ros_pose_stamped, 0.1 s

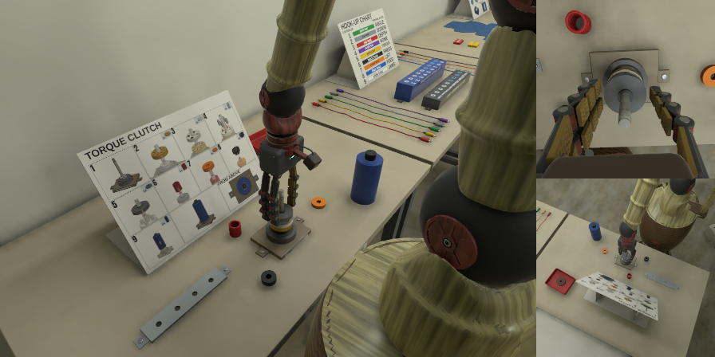R 415 -136 98, 0 0 -100, 0 -100 0, 64. Base. Camera 31 339 638, 53 -60 -60, -76 -65 -2
pose: {position: {x: 0.4147, y: -0.1359, z: 0.0982}, orientation: {x: -1.000, y: 0.000, z: -0.001, w: 0.001}}
gripper: {position: 0.0640}
base: {forward: 0.0000, left: 0.0000, turn_left: 0.000}

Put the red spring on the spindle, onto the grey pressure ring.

pose: {position: {x: 0.4152, y: -0.1354, z: 0.1076}, orientation: {x: -1.000, y: 0.000, z: -0.001, w: 0.001}}
base: {forward: 0.0002, left: -0.0002, turn_left: 0.000}
